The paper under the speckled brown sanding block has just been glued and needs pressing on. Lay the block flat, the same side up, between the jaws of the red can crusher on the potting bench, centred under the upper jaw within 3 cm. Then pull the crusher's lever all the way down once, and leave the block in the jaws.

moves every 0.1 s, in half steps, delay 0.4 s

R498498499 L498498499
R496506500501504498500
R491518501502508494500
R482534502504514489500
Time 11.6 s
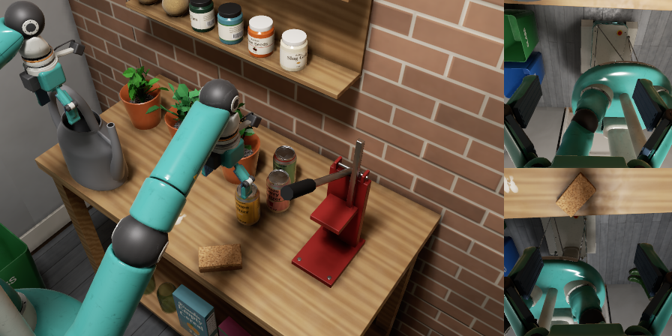C547 R478709438500600500578500438096e444681382 L383690478500600500578500438096e335669440

R474552505508520486500 L499496497
R469564507509526482500
R467570506508528480500
R465572506508528480500 L500498500
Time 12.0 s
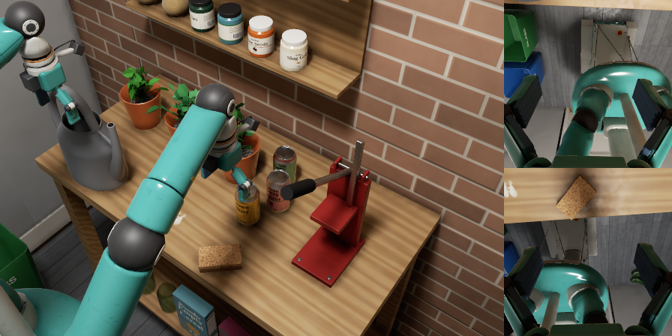C547 R476714439504600501574498433096e442677377 L383690478500600500578500438096e335669440

R465572508510528480500
R465574506510528480500
R466576504510528480500
R464576503511528483500
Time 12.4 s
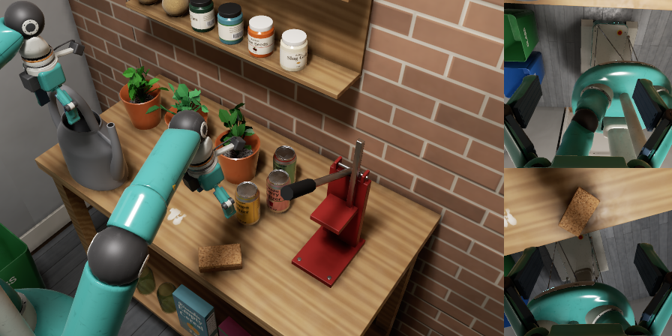C547 R469730441520598505558492419096e438672368 L383690478500600500578500438096e335669440

R465572501511526483500
R468570500512524481500
R468570500514524482500
R468566498513524484500
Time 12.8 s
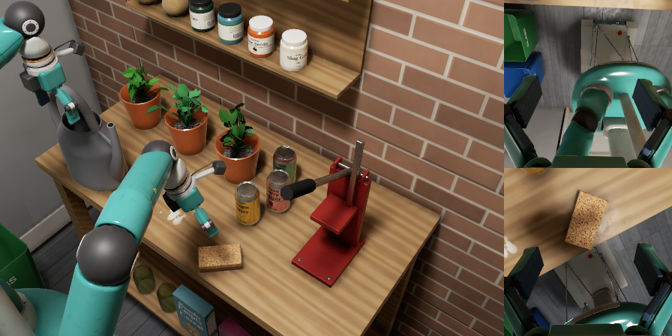C547 R461747442535593506539492408096e435671370 L383690478500600500578500438096e335669440

R470564499510524485500
R476554501510520487500
R480542501506516490500
R487526499505510493500
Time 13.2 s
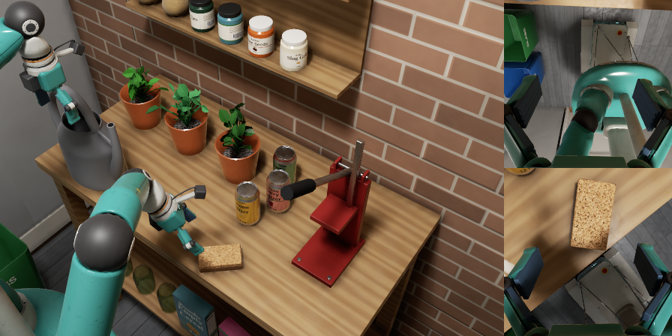C547 R454763442549587507520496402096e432673378 L383690478500600500578500438096e335669440

hold
hold
hold
hold
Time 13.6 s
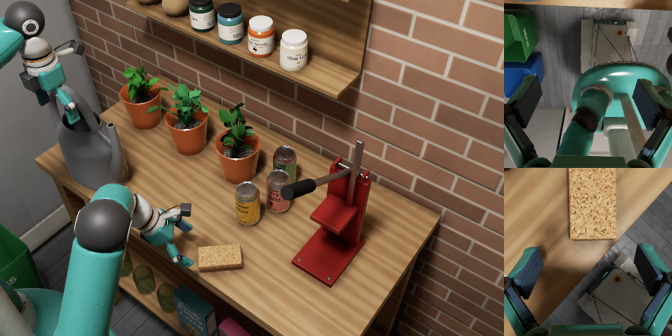C547 R450773442557582505508500400096e428677388 L383690478500600500578500438096e335669440

hold
R499496497
hold
R500496500
R500496500
hold
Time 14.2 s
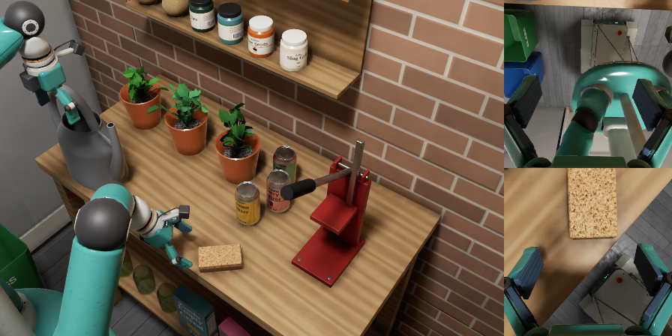C547 R450773442557582505508500400096e428676387 L383690478500600500578500438096e335669440

R503500499
R514512497500502500500
R527526496
R539534494500502500500
R543536495500502500500
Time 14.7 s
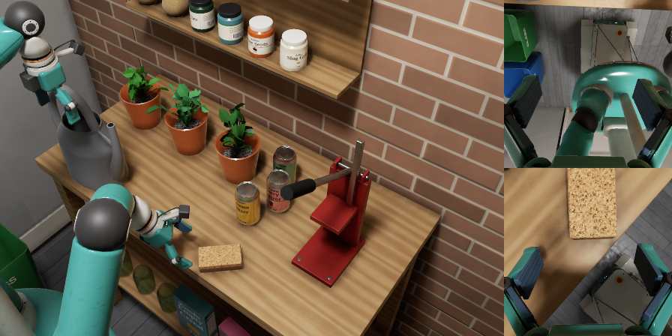C547 R450773442557582505508500400096e429676387 L383690478500600500578500438096e335669440

R536530497
R522520500
R511508500500500500500
hold
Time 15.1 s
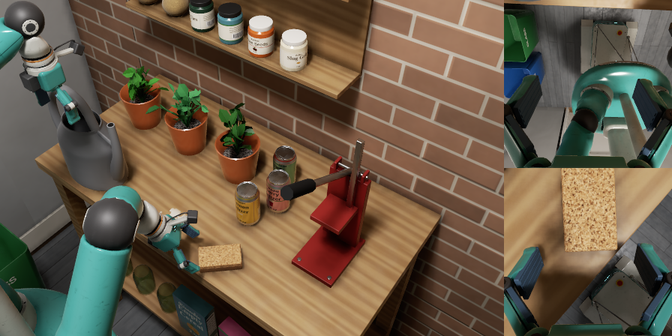C547 R457779441557582504507500400096e434680390 L383690478500600500578500438096e335669440

hold
R498498499500500500460
R498498499500500500460
R498498499500500500460
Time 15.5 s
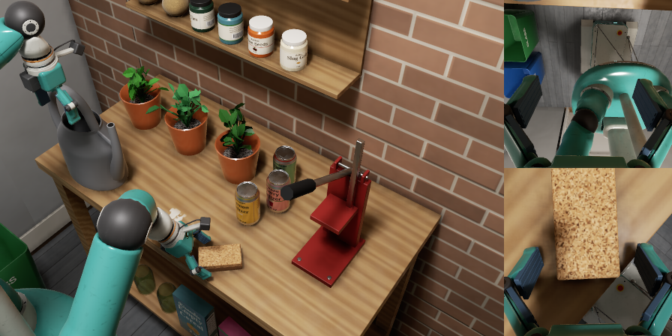C547 R461783441557582503506500400096e436682391 L383690478500600500578500438096e335669440

R500496500500500500460
R500496500500500500468
hold
hold
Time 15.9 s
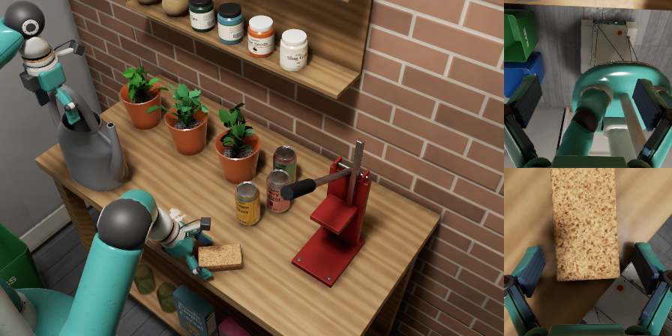C547 R461783441557582503506500400082e436682392 L383690478500600500578500438096e335669440

hold
R498494499
R494480498
R492466499
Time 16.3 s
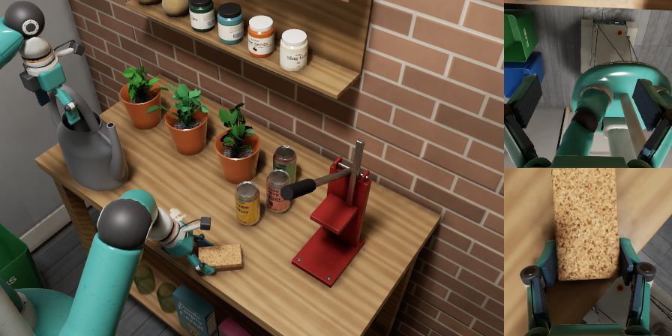C547 R461783441557582503506500400061e436682391 L383690478500600500578500438096e335669440

R490458498
R490460498
R496474500
hold
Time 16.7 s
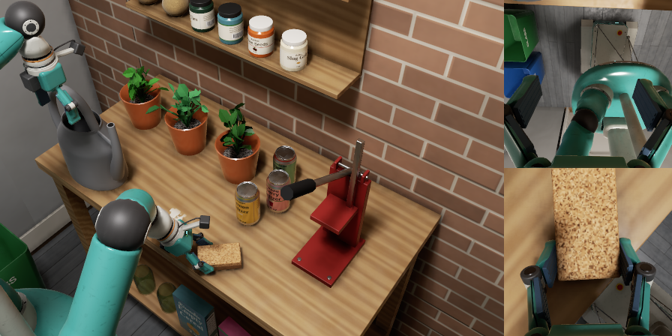C547 R460780441557582503506500400061e435680389 L383690478500600500578500438096e335669440

hold
hold
R526496495500492500500
R556494494500480500500
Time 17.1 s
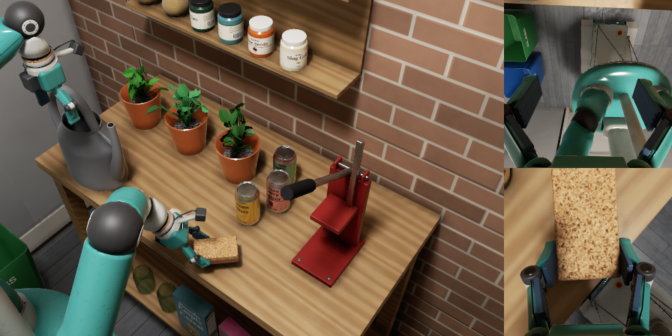C547 R459774441557582503506500400061e434678387 L383690478500600500578500438096e335669440

R583490492500472500500
R598486491501468498500
R602482491501464498500
R606482488501462498500
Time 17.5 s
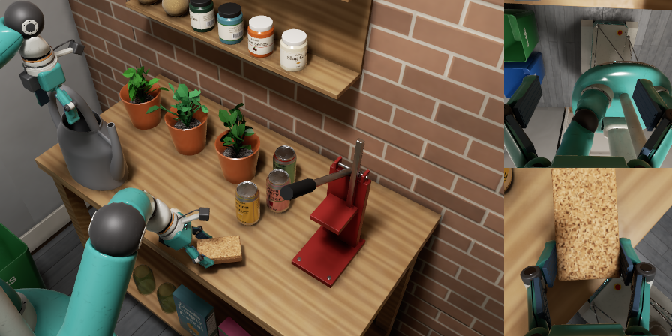C547 R465774441556582507513500401061e437678383 L383690478500600500578500438096e335669440

R605484485502462501500
R601488484500464500500
R590494484501468498500
R578500483501472498500
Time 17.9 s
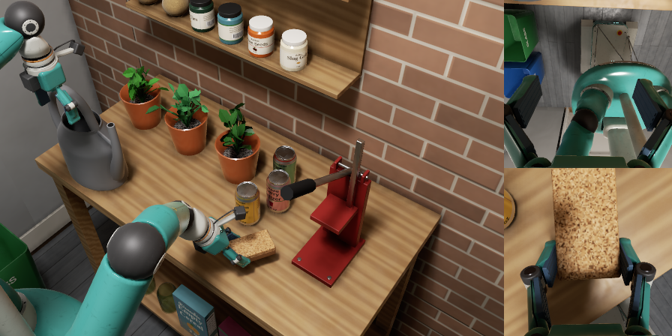C547 R488772439553582522539500408061e447678372 L383690478500600500578500438096e335669440

R566502485501476498500
R556502488500478500500
R547504489500480500500
R542506491499484497500
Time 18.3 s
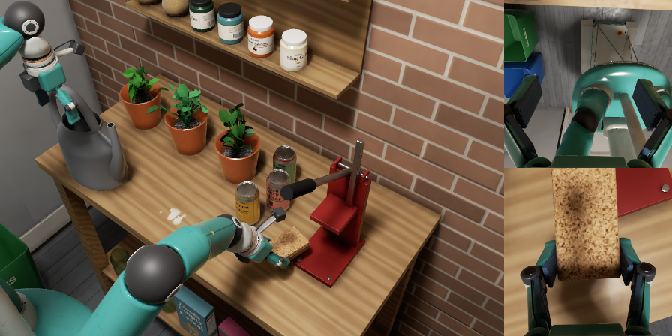C547 R508771435545582535561500420061e454680364 L383690478500600500578500438096e335669440

R539508494499486497500
R538508496501486498500
R540510503500486500500
R539510509500488500500
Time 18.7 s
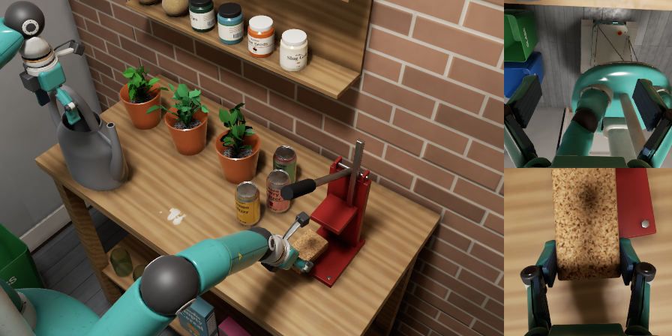C547 R519773433540582541571500430061e460684362 L383690478500600500578500438096e335669440

R532512517
R524512522
R513514516
R506514507
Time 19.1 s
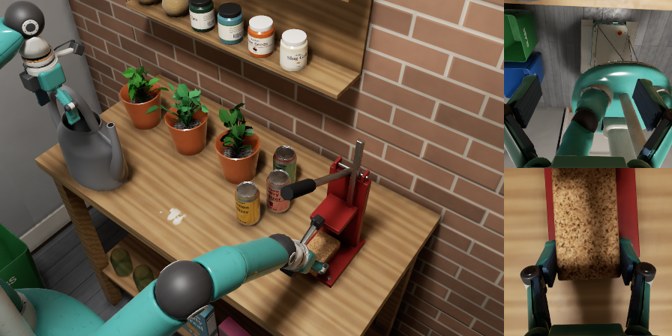C547 R528776434536582545578500437061e465690363 L383690478500600500578500438096e335669440

R502508501
R500500500
R498498499500498500500
hold
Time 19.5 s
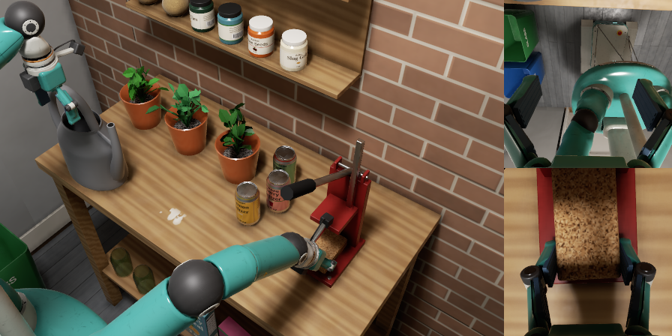C547 R532779437536582545578500438061e468694367 L383690478500600500578500438096e335669440

hold
R500498500500500500518
hold
hold
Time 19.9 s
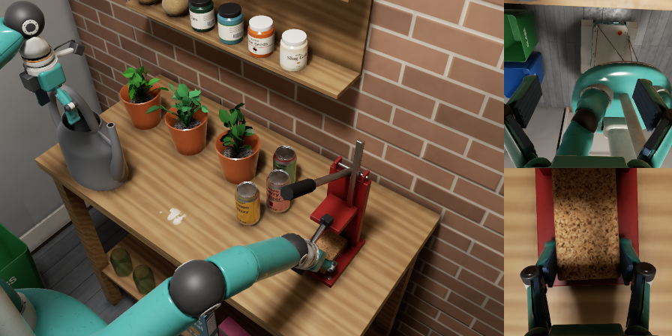C547 R532780437535582545579500438061e468694367 L383690478500600500578500438096e335669440

hold
R499498497
hold
R497494497
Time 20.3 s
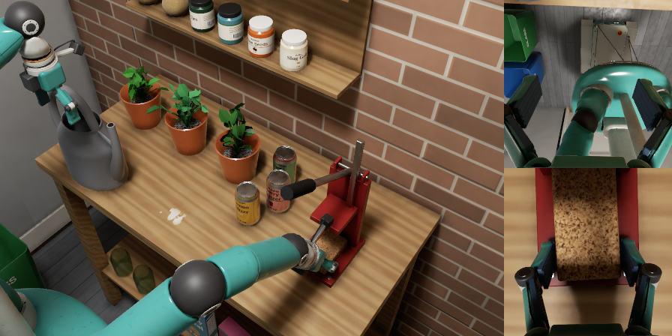C547 R532780437535582545579500438079e468694367 L383690478500600500578500438096e335669440

R489478485
R476460473498500499500
R464438471491498496500
R455422478483496493500
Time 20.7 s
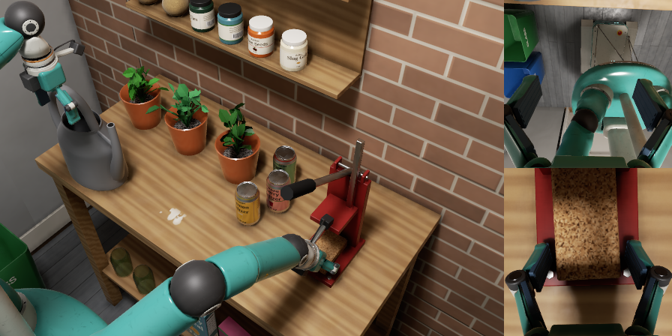C547 R532780437535582545579500438079e468694367 L383690478500600500578500438096e335669440

R454418492474494490500
R456418502468494489500
R461420506467496487500
R462422509465496486500
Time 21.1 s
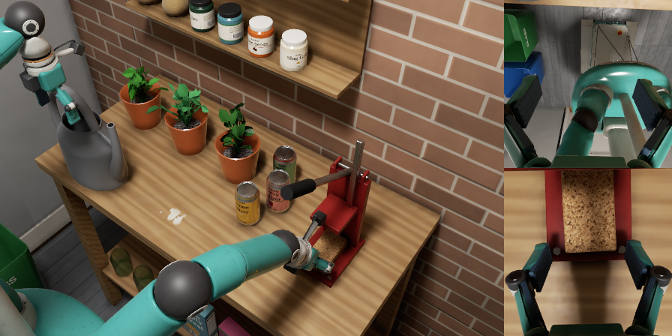C547 R525767432537584540580494440079e460685361 L383690478500600500578500438096e335669440

R463422507465494486500
R465424508467494487500
R467426506467496485500
R468428505467496485500
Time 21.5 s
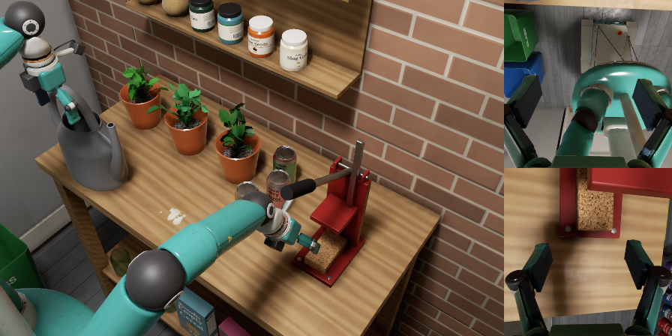C547 R516750433544587521580472447079e452678363 L383690478500600500578500438096e335669440

R471428502467496485500
R472428500467496485500
R475428497467496485500
R478430496465498484500
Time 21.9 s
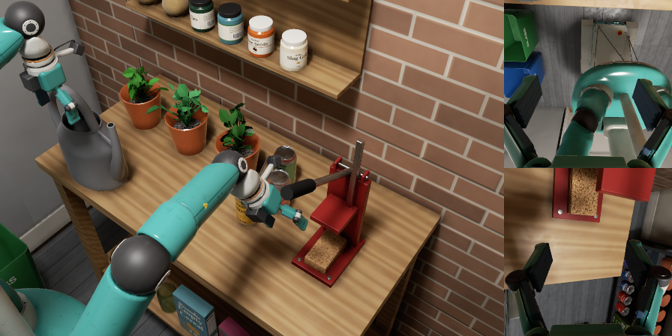C547 R508734434554584501578451460079e446676369 L383690478500600500578500438096e335669440

R481430493465498484500
R485430488467498485500
R491430484468498483500
R495430481466498482500
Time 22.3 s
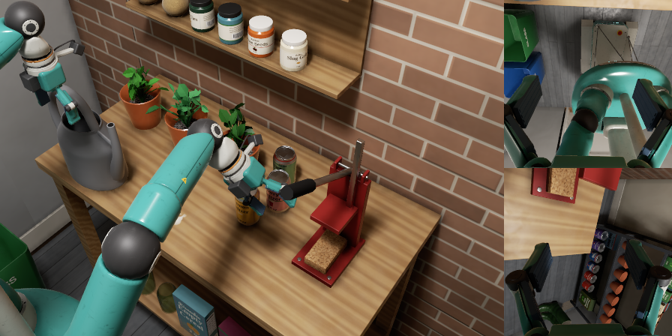C547 R503719433563575482572434477079e442677376 L383690478500600500578500438096e335669440

R499430476465498484500
R505432470467500485500
R517432462467500485500
R527436453467500485500
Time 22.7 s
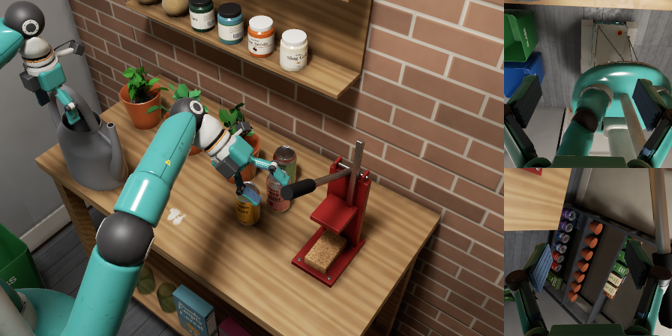C547 R501703430572560466563423497079e438677382 L383690478500600500578500438096e335669440

R545456447475502488500
R555480447481502493500
R552500456
R540508470497500497500
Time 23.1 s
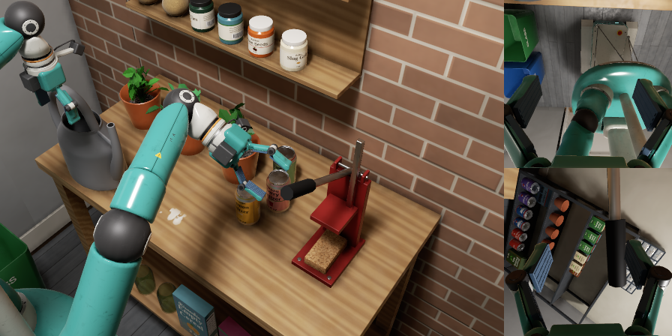C547 R504689422578542453555418517079e438677382 L383690478500600500578500438096e335669440

R520506487
hold
R498498499
R498498499500500500460
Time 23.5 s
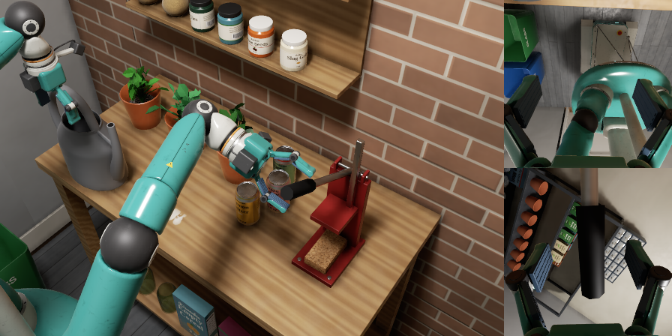C547 R515688413579535449552418524079e442677376 L383690478500600500578500438096e335669440

R499498497500500500460
R498498499500500500460
R500496500502500501460
R500496500502500501460
hold
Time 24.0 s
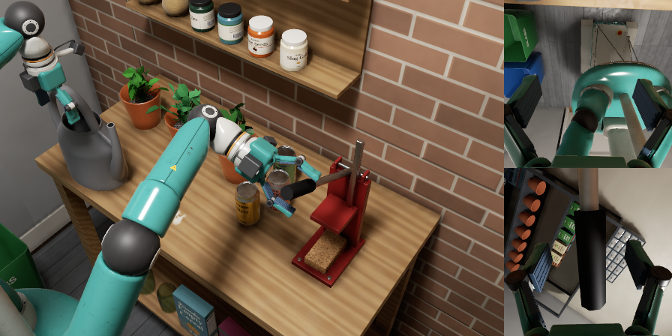C547 R516688412579534449551418524078e442677376 L383690478500600500578500438096e335669440

hold
hold
hold
R498498499500500500495
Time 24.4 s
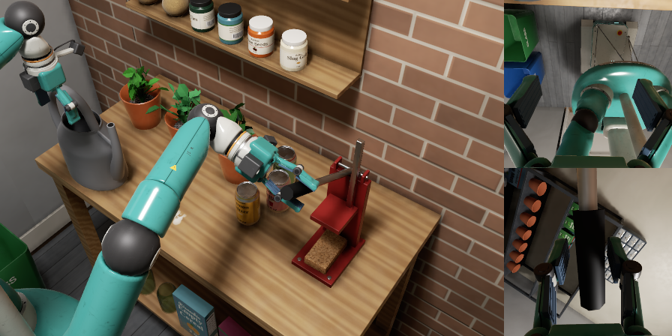C547 R516688413579535449552418523032e442677376 L383690478500600500578500438096e335669440

hold
hold
R493516491507500494500
R487536484513500488500
